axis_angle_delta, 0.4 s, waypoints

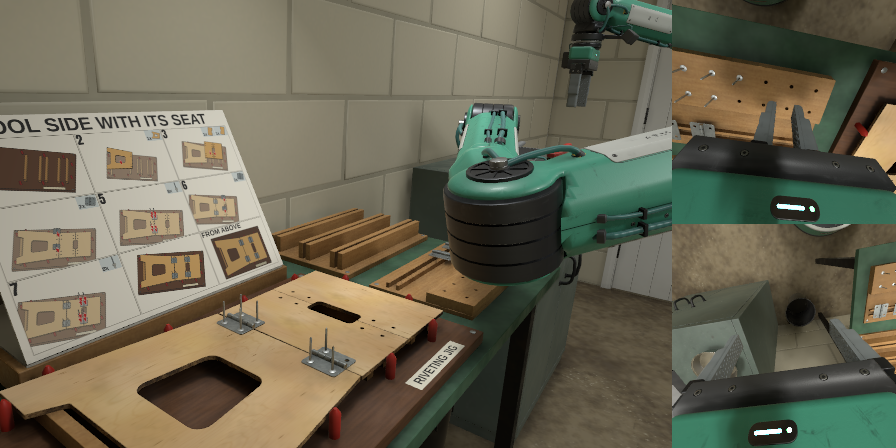R 458 -344 320, 0 0 -100, 0 100 0, 110. L 482 189 75, 0 1 -100, 1 100 1, 20. Base. Camera 218 972 338, 56 -78 -27, -81 -59 4

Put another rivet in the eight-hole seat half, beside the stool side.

right position: 0.0 -0.1 0.0
left position: -0.9 -6.8 -1.9; rotation: -0.89 -0.32 -0.33 0.2
base: 0.0 0.0 0.0
